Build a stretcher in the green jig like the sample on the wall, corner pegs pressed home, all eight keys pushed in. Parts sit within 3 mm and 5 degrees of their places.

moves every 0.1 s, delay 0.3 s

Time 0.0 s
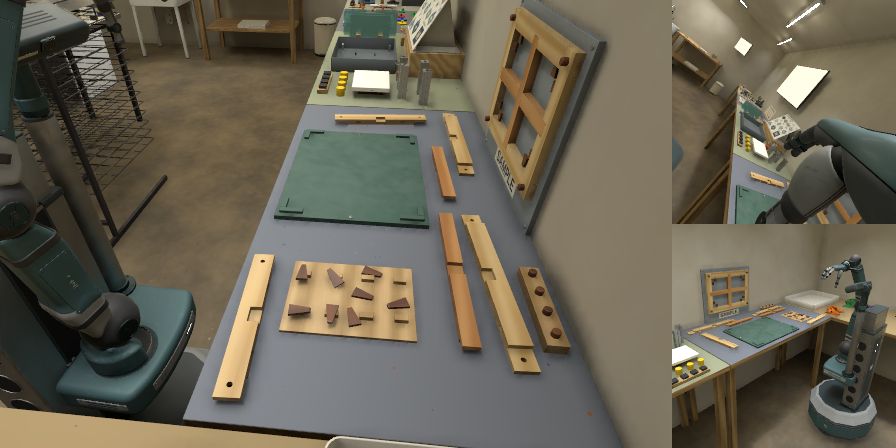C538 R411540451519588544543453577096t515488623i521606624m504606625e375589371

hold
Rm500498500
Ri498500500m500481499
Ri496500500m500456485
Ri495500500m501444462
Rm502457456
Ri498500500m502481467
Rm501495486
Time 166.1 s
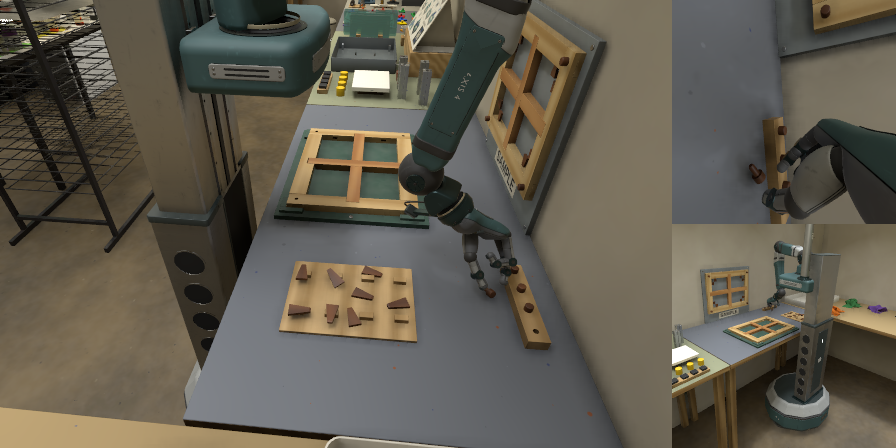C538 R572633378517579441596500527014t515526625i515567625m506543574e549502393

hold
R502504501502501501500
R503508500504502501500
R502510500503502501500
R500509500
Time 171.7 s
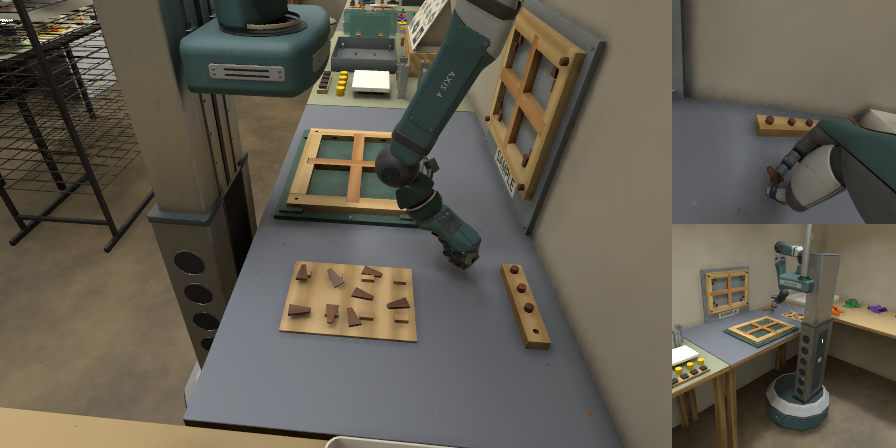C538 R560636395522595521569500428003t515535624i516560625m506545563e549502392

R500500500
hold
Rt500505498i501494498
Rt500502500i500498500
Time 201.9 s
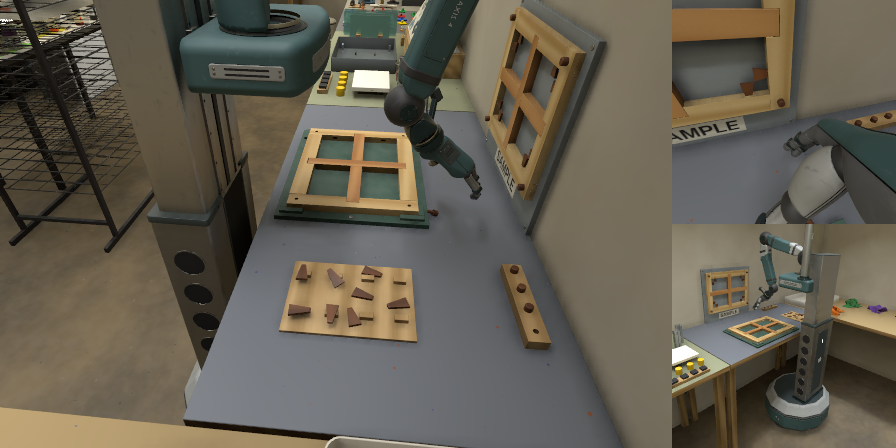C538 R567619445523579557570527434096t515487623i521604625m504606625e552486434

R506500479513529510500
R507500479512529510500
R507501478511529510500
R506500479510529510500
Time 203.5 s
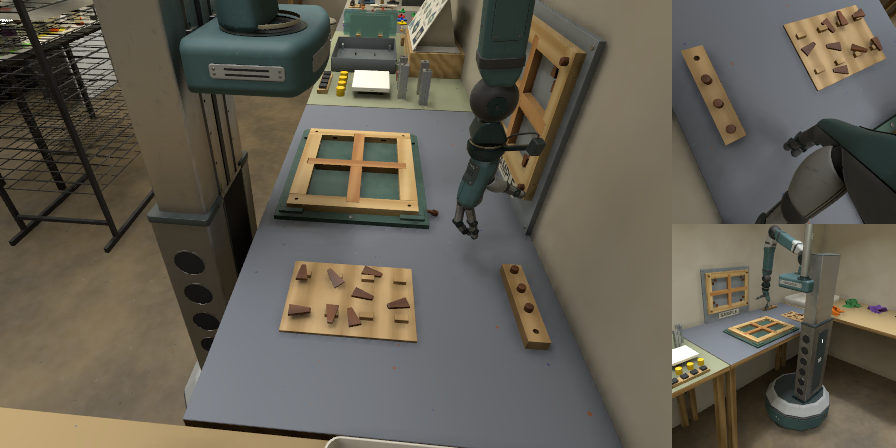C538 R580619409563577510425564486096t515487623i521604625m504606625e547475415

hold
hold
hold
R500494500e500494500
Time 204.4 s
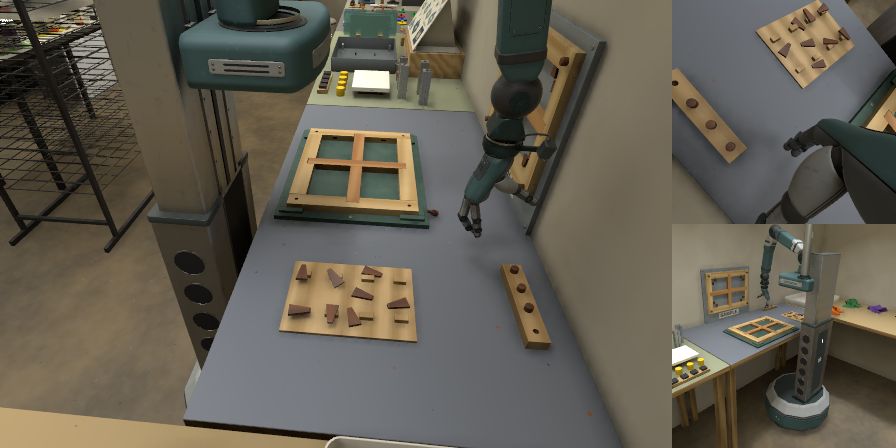C538 R581614406560580502420560497096t515487623i521604625m504606625e547469414

R500485500e502484500
R500493500e503493500
hold
hold
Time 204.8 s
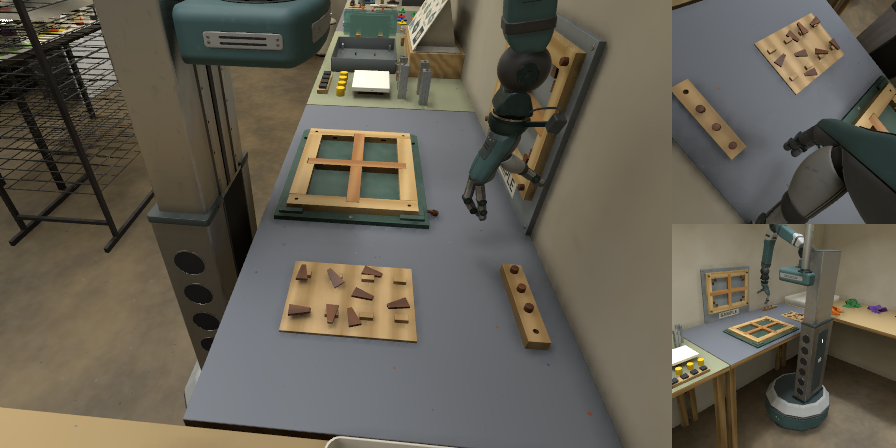C538 R581605406560580502420560497096t515487623i521604625m504606625e546462414

hold
hold
R500500500 B499500502
B491500512
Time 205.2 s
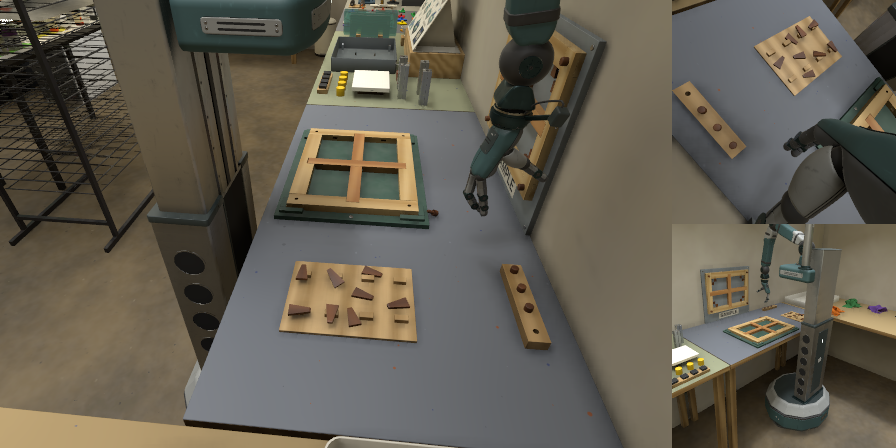C538 R581604406560580502420560497096t515487623i521604625m504606625e547460414

B478499530
B466499547
R496497502 B460498555
B460498554
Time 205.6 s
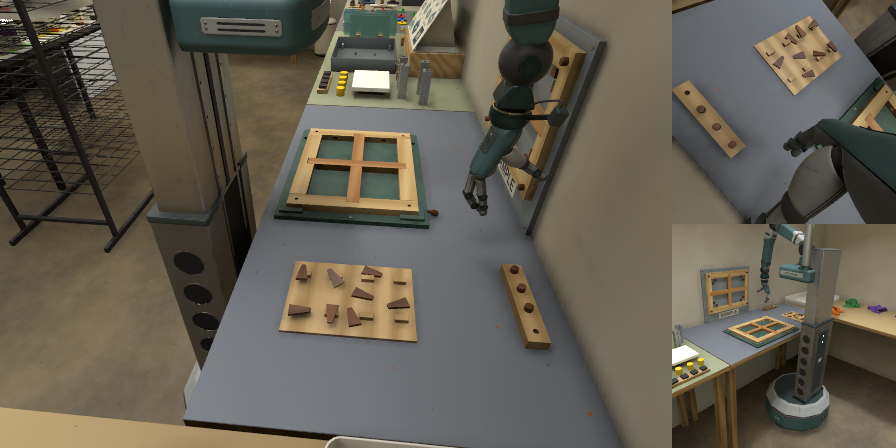C538 R580604409560580503420560496096t515487623i521604625m504606625e544460418

B467499545
R502501499 B480499526
B490500511
R503502499 B486500505
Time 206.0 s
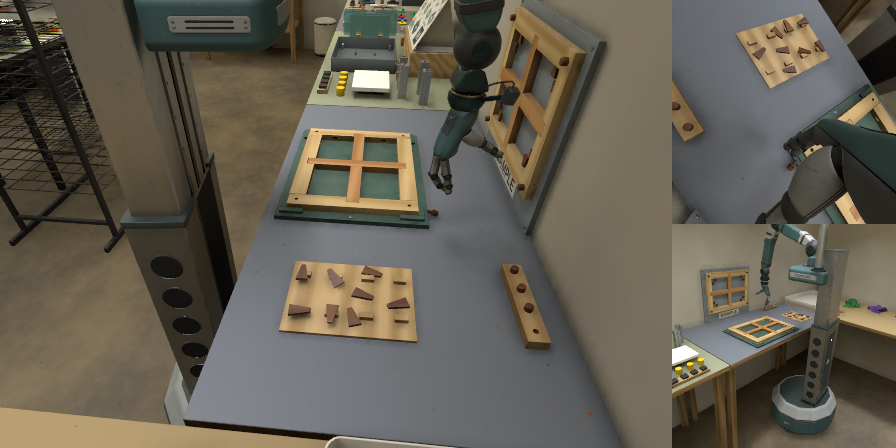C538 R566603428559580512422561484096t515487623i521604625m504606625e531460430

B471500508
B456499514
B448499517
B449499516
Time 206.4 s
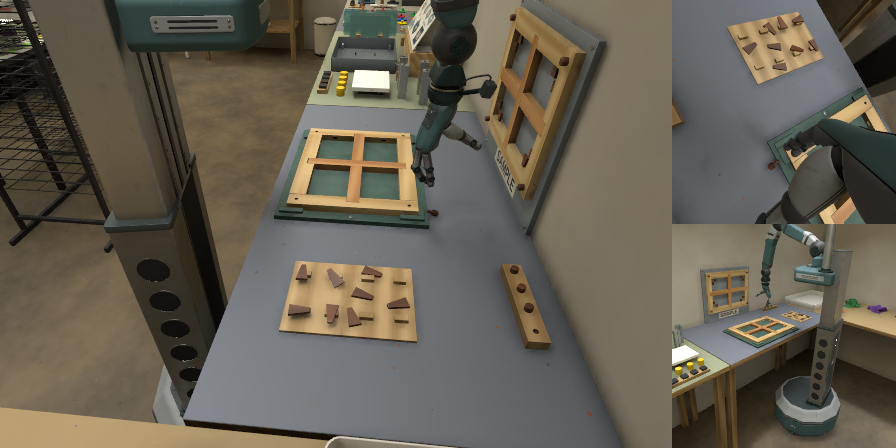C538 R559604433558580515423560481096t515487623i521604625m504606625e524460434

B458499512
B473500508
hold
hold
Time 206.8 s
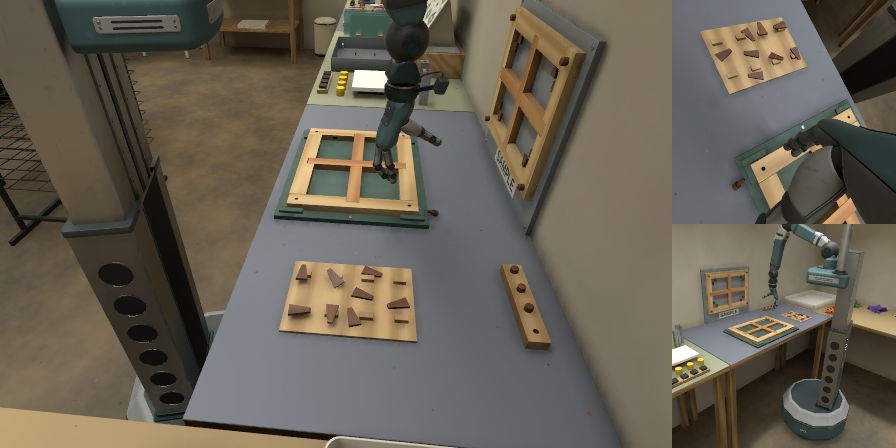C538 R535603437558580518424561477096t515487623i521604625m504606625e499460435

hold
hold
hold
hold
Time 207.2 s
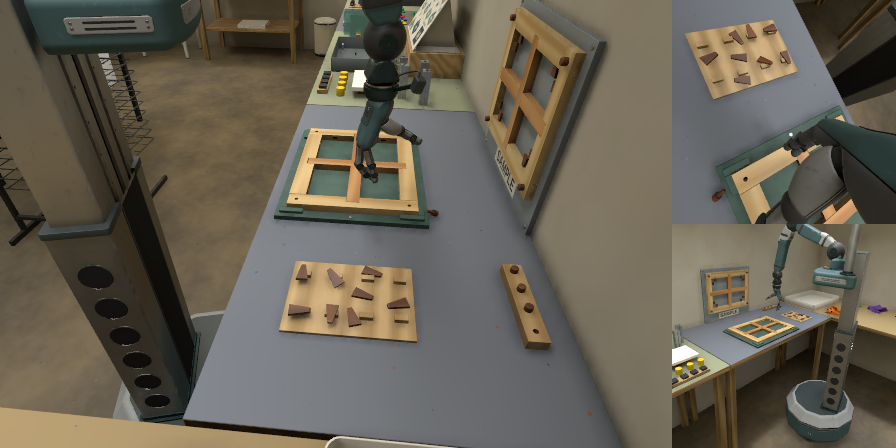C538 R532604437558580518424560476096t515487623i521604625m504606625e497460435

hold
R515505502
R528509504
R538513506
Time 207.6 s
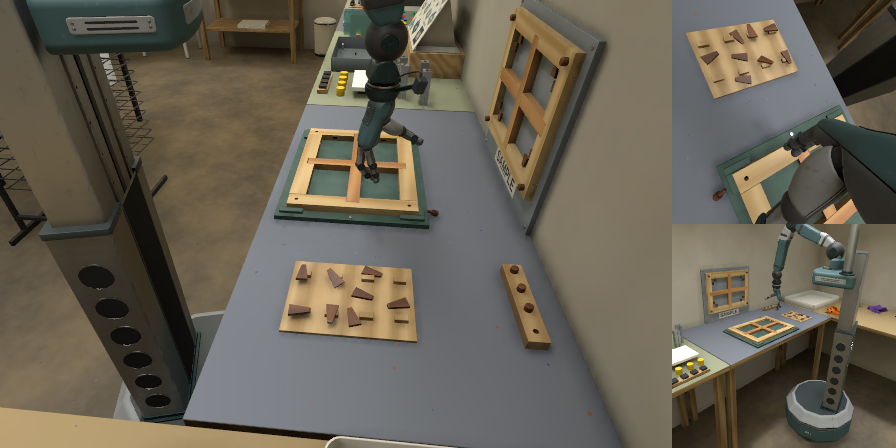C538 R531604437558580518424560476096t515487623i521604625m504606625e497460435

R543515507500501500500
R544515507
R543514506
R541516505
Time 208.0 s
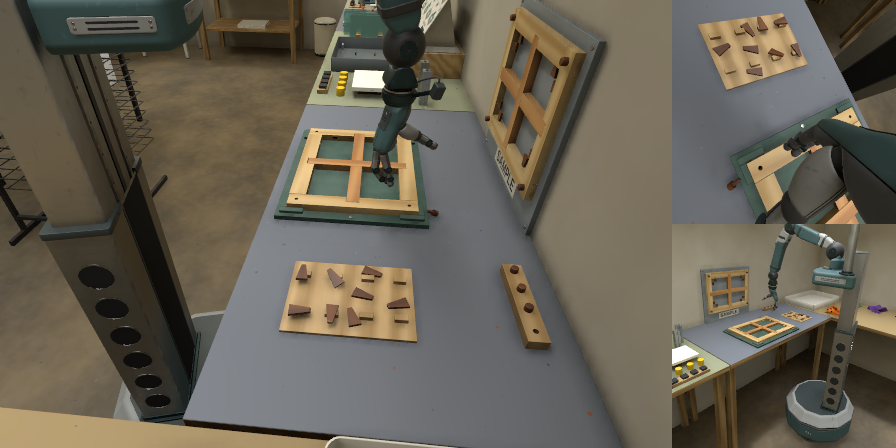C538 R544608438557580518424560476096t515487623i521604625m504606625e501469436

R536519505
R523521504
R510520502
R503513500
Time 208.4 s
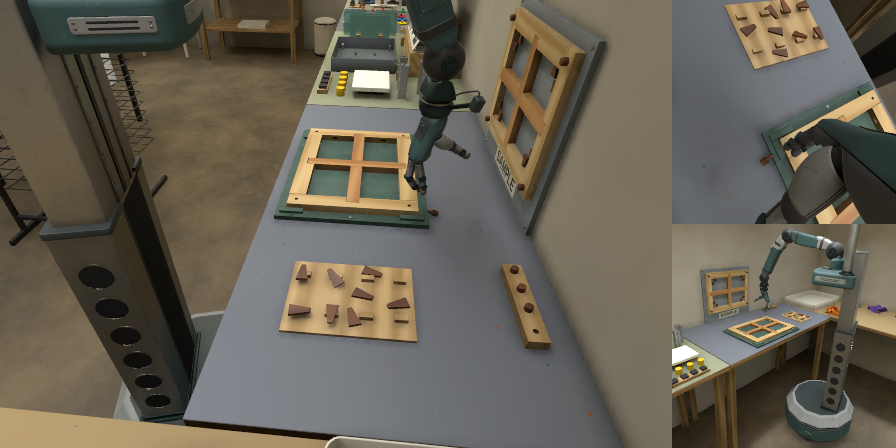C538 R562615440557580518423560477096t515487623i521604625m504606625e504484436

hold
hold
hold
R499504500
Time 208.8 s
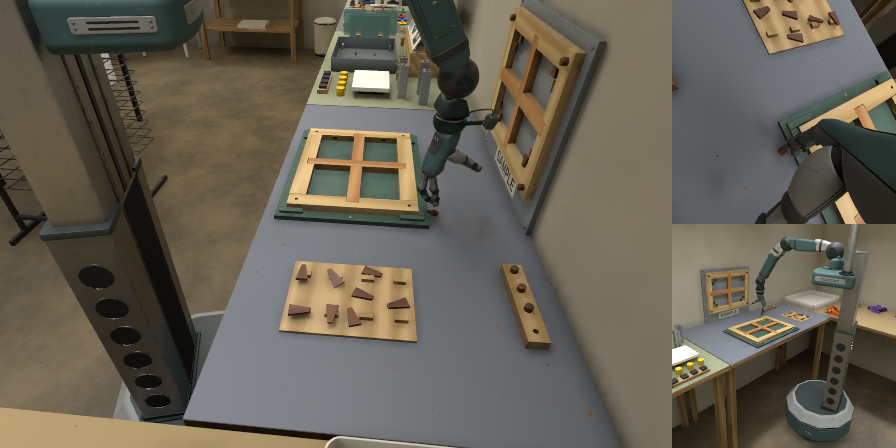C538 R567622441558580518424560477096t515487623i521604625m504606625e505492436

R499509501
R499511501
R501510501
R504507501
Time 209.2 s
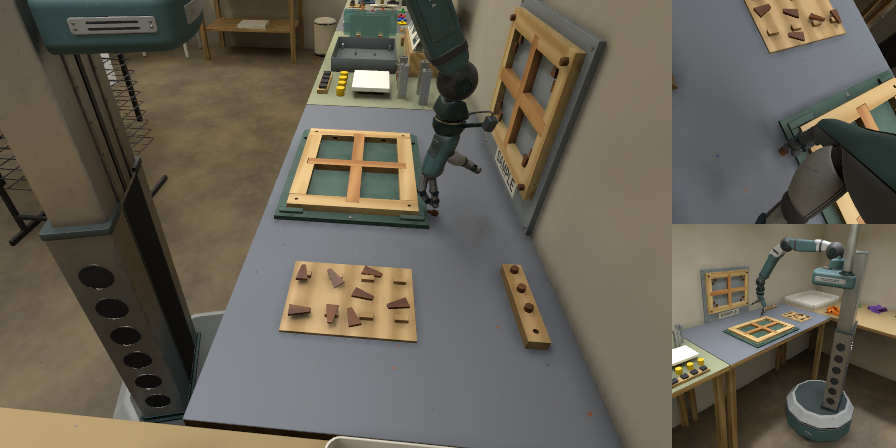C538 R566624441558580518424560477096t515487623i521604625m504606625e505493436

R506503502
R508503502
R509504502
R511503503
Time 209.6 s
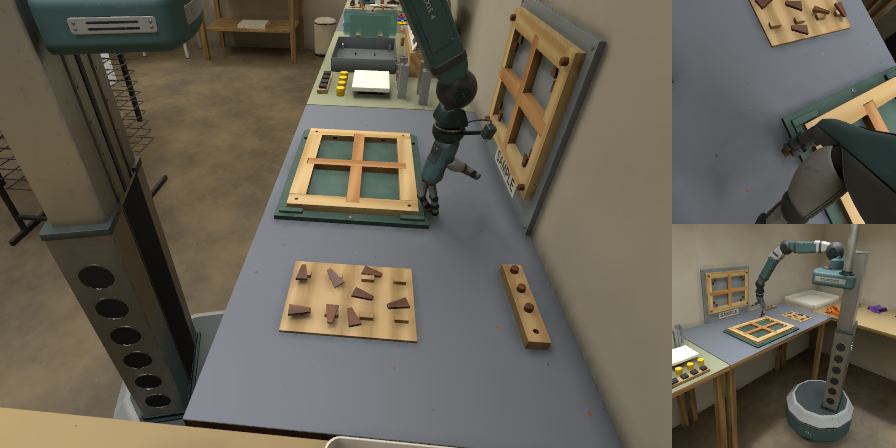C538 R568627442558580518424560477096t515487623i521604625m504606625e505497437

R513502504
R516500505500498500500
R515500506500495500500i500502499
R510500507500489500500
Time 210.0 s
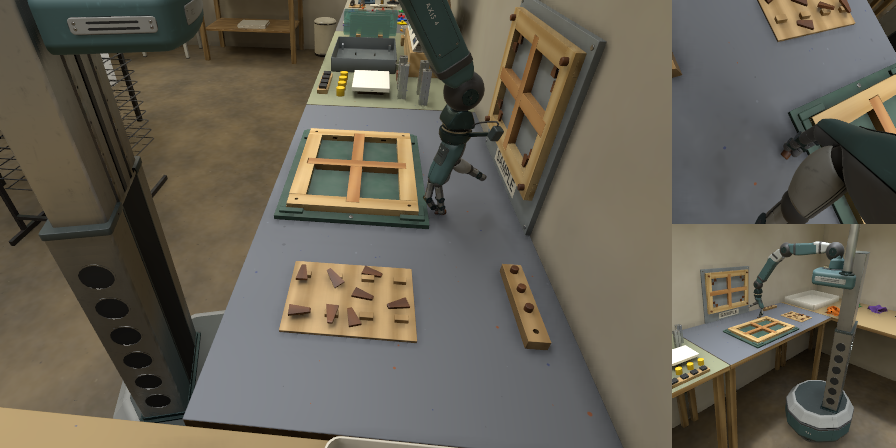C538 R572628443558580518424560477096t515487623i521604625m504606625e505503437

R505500507500482500500
R501500507500477500500
R499500508500475499500
R498500508500474499500
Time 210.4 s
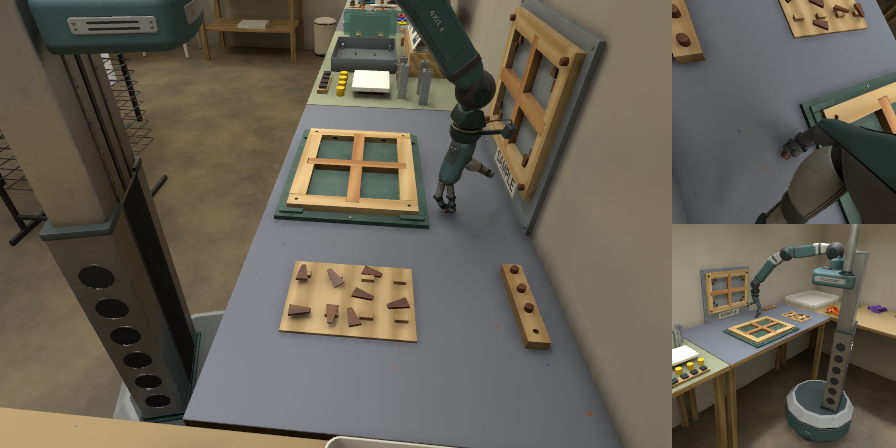C538 R577628446554580526428560465096t515487623i521602625m504606625e504508437

R497500507500474500500
R496500507500474500500
R496500507500474500500
R495500506500475500500
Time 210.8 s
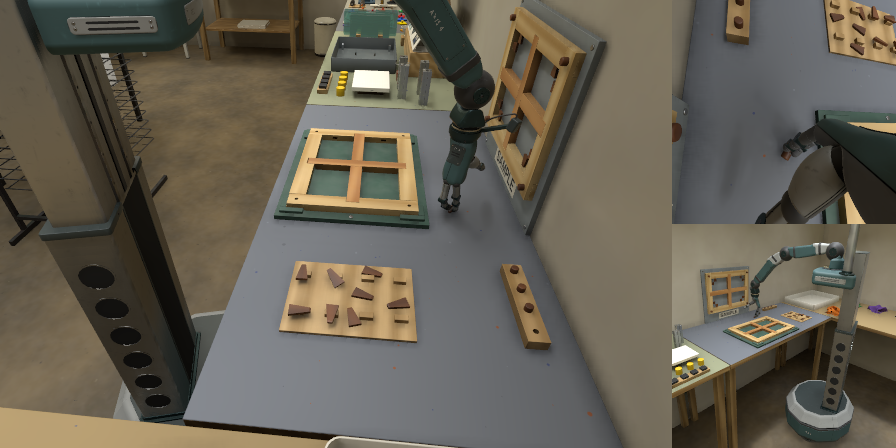C538 R576628450540580545447560441096t515487623i521602625m504606625e504507438

R495500506500475500500i500505498
R494500505500474500500
R494500505500474500500
R493500504500475500500i500505498
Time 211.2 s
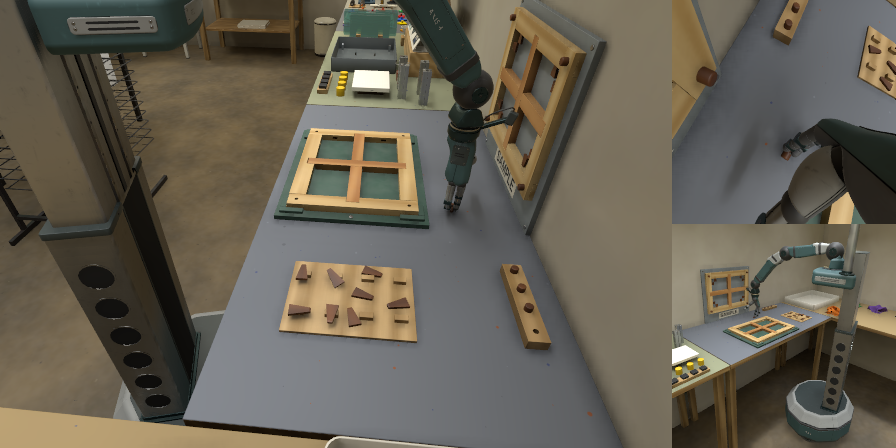C538 R573628453521580556472560425096t515487623i521602625m504606625e504506438

R493500503500475500500i500506498
R493500502500474500500
R493500502500474500500i500505498m500501500
R492500501500475500500i501500500
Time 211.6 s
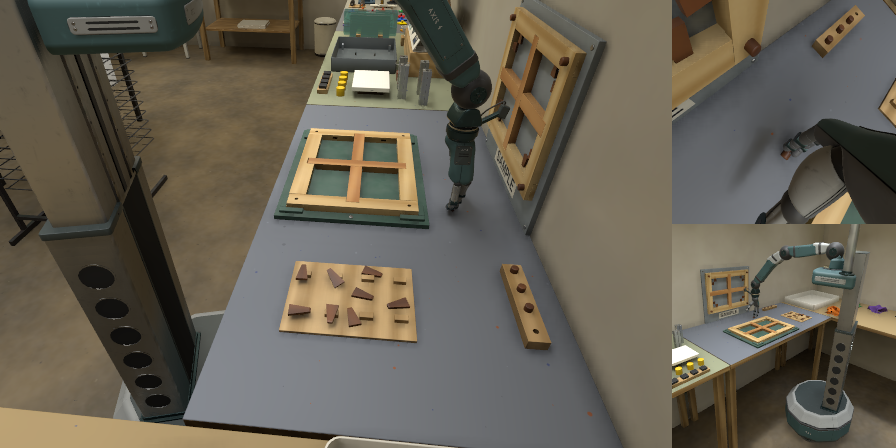C538 R569628455498580560502560420096t515487623i521604625m504606625e504506438

R492500500500475500500i500498501
R492500499500474500500
R492500499500474500500
R492500498500475500500
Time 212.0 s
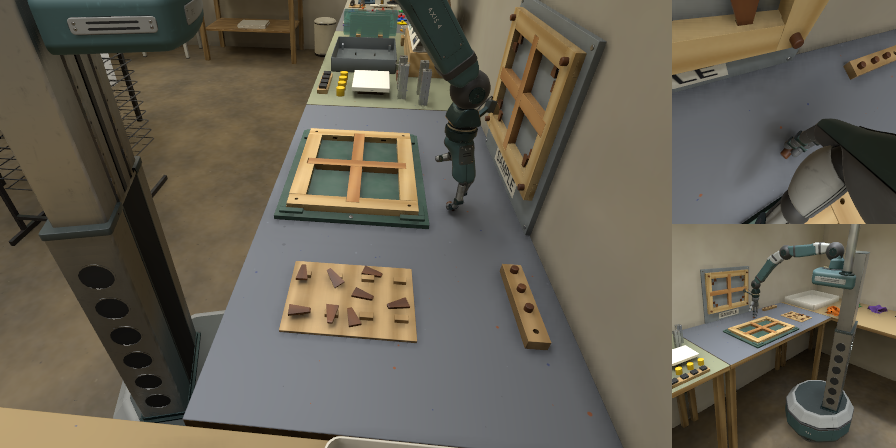C538 R565628455476580555532560427096t515487623i521606624m504607625e504505438

R492500498500475500500
R494500498500478500500
R495500498500484500500
R497500499500491500500
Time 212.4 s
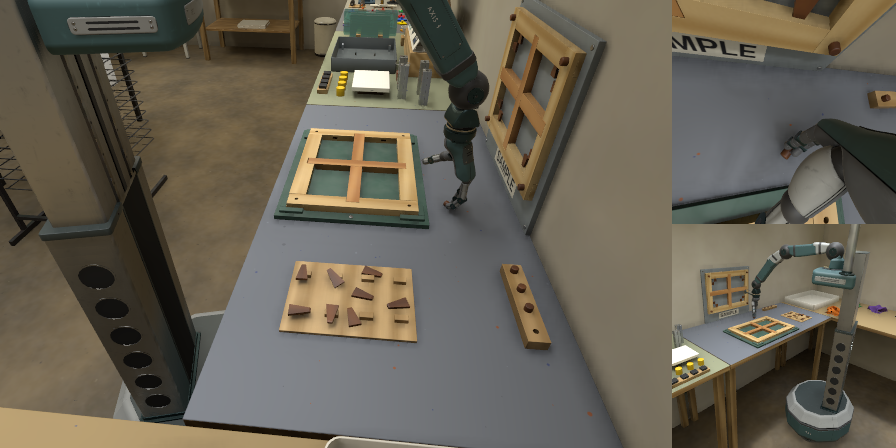C538 R561628454457580542557560444096t515487623i521606624m504607625e505504438

hold
hold
hold
R501495499
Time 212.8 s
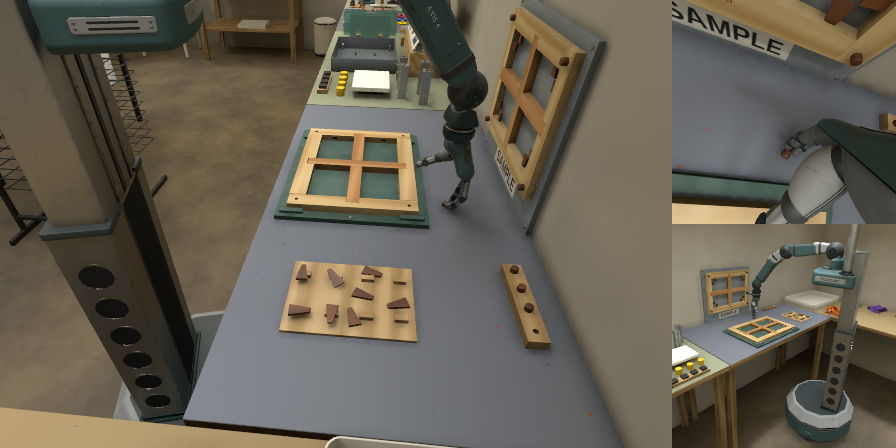C538 R559628454451580535565560454096t515487623i521606624m504607625e505504438

R502490498
R501483499
R499479500
R499478501
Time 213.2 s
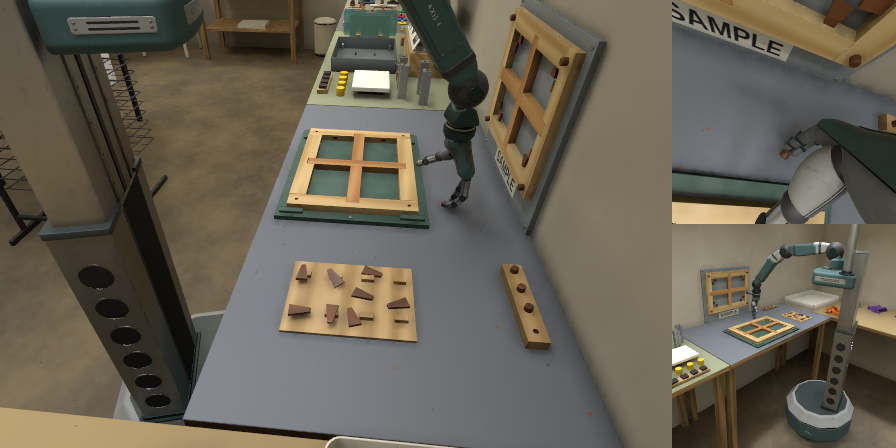C538 R560626453451580535565560453096t515487623i521606624m504607625e505502438

R499482501
R499489501
hold
hold
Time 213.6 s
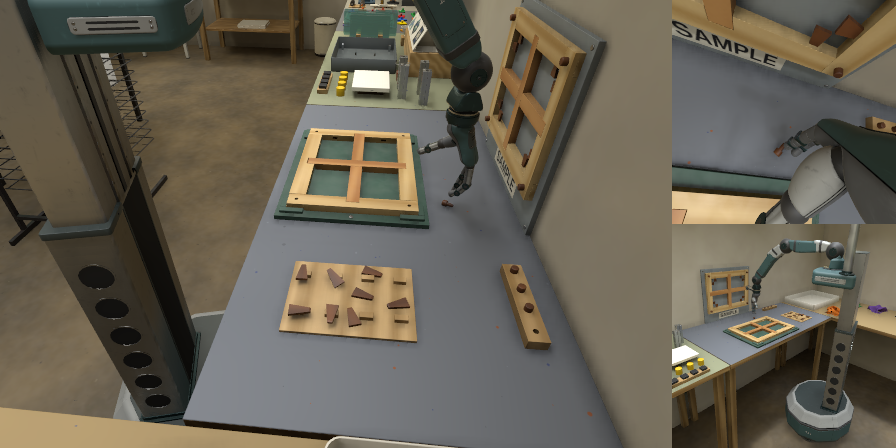C538 R560617454451580535565560453096t515487623i521606624m504607625e505493438

hold
Rm500498500
Ri498500500m500483499
Ri496500500m500453485
Ri495500500m501445465
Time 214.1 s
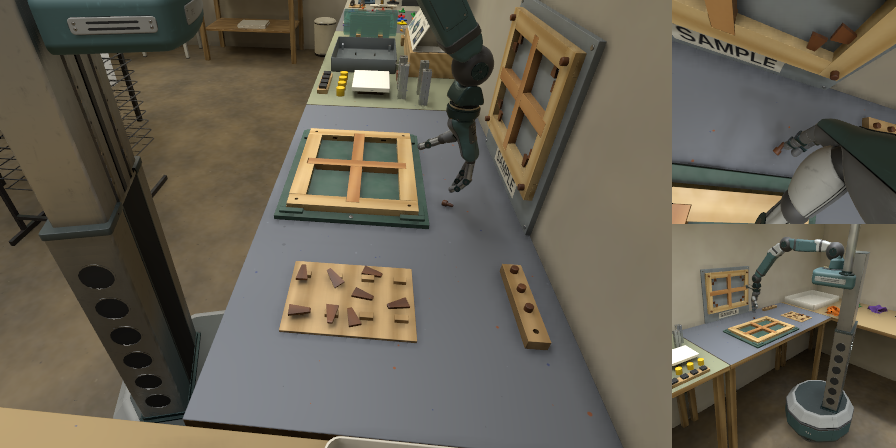C538 R559617454451580535565560453096t515487623i521606624m504607625e505492438

Ri496500500m502458454
Rm502481463
hold
hold
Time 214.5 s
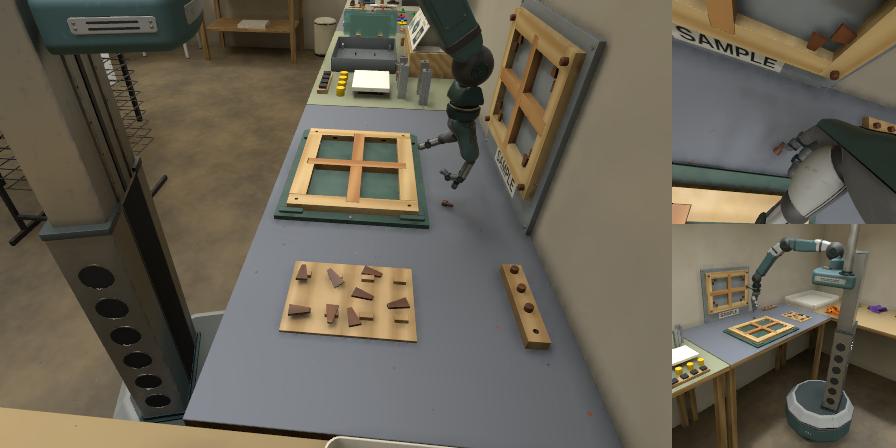C538 R559617454451580535565560453075t515487623i516605624m505549593e505492438

hold
R501502499500493496500t500512502i500483502
R502504499501486493500
R502505500500483491500t500513501i500485501
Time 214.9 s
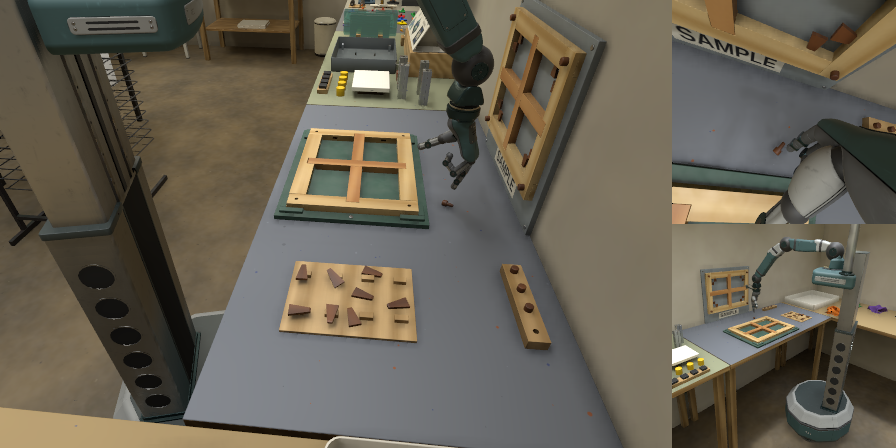C538 R559617454451580535565560453072t515487623i515606624m506544575e505492438

R502506500500482490500t500510500i500490500
R502506500499481489500t500509500i500489500
R502506500499481489500t500510500i500489500
R501506501498481489500t500510500i500489500
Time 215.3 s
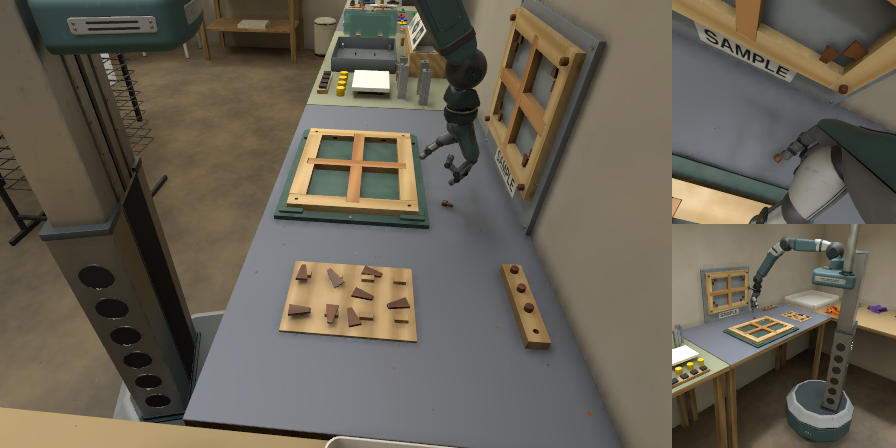C538 R560619453454586524581551471048t515502625i515587626m506544574e505491438

R501506501497481489500t500509500i500488500
R501506500497481489500t500509500i500494500
R501506500496482489500t500509500i500495500
R501506500495482489500t500510500
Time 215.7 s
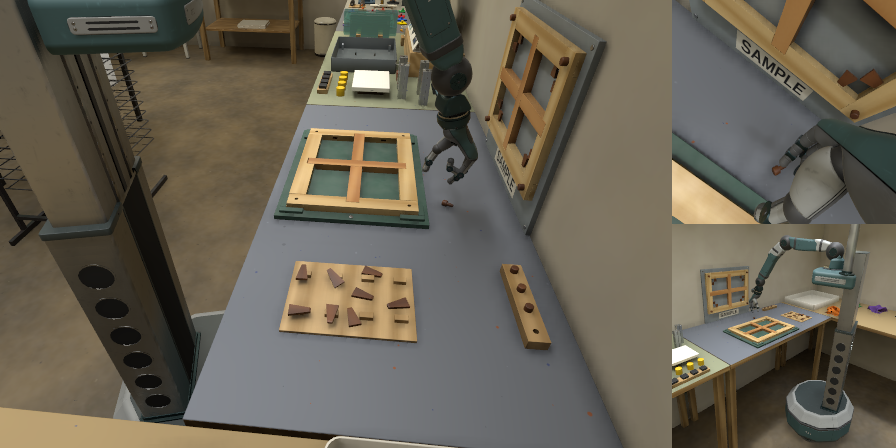C538 R561622453464593509593537494030t515513625i515573626m506544574e504489439

R501506500495482489500t501510498i501486497m500500499
R500506500494483489500t500504499i500499499m499500500
R500506500494483488500m500500501
R500507500493483488500i499506501m500500501
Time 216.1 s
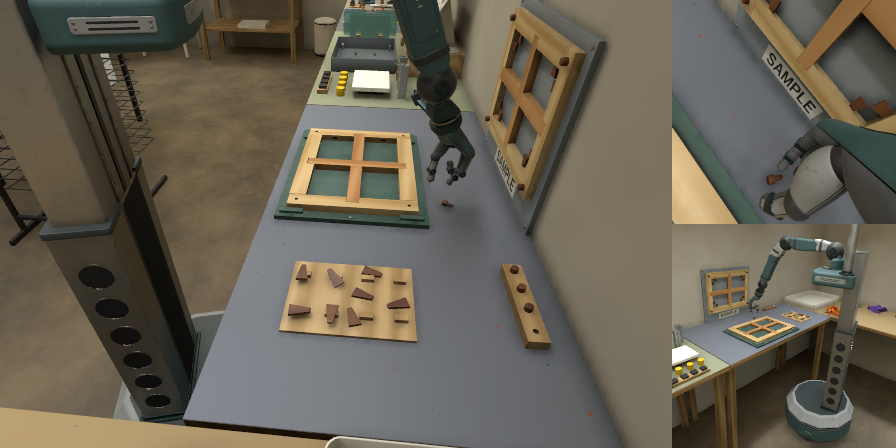C538 R563625452479598494596522518015t515524625i516566625m506544574e504490440

R499507500493483488500
R499507500492484488500
R499508500491484488500
R500508500491485488500
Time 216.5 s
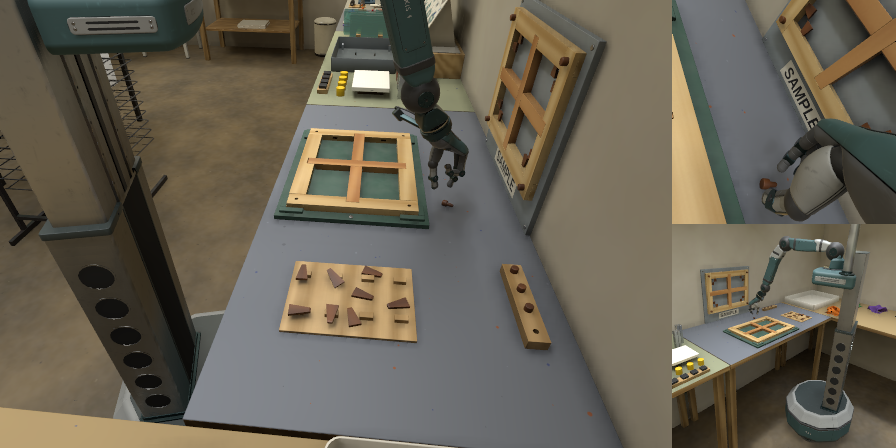C538 R563627451499598481591509540015t515526624i515567625m506544575e504492441

R499508499490485488500
R500508499490485487500
R500508499490486487500
R500508499489487487500
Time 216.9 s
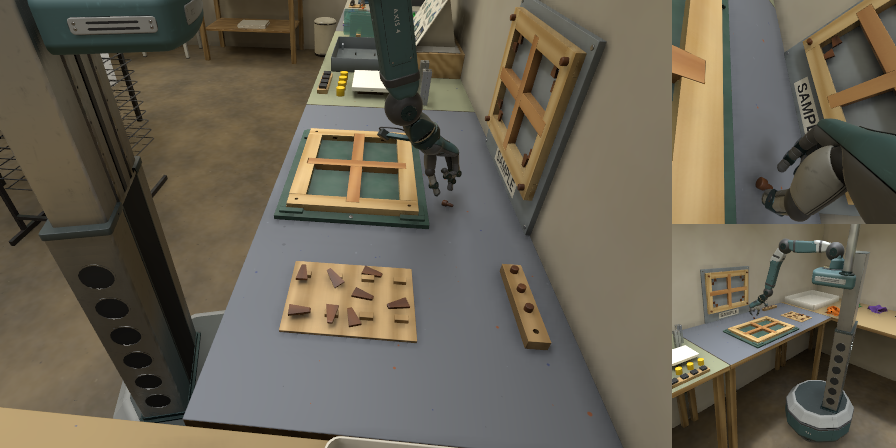C538 R564630451522593470580501560015t515525624i515568625m506544575e504496442

R499509499489487487500
R499508499490489488500
R499506499491491491500
R500503500495495495500
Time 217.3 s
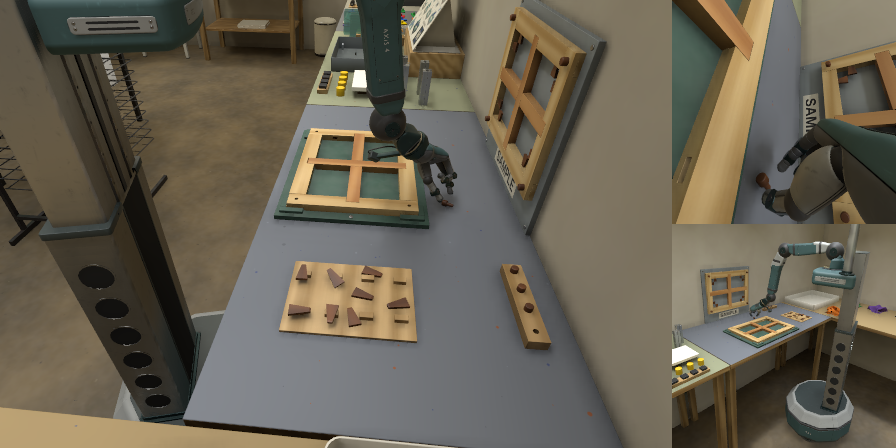C538 R565633450545581462566499575015t515525624i515568625m506544575e504503443

R500501500
R500500500500500499500
hold
R500500500500500500500
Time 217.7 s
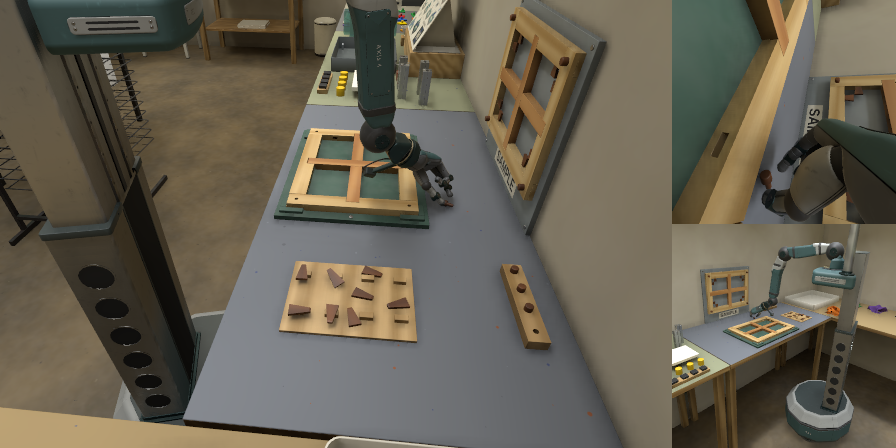C538 R565635450555573459560500580015t515525624i515568625m506544575e503507443

R500501500
R501504500
R501507500500500501500
R501508500
R500507500
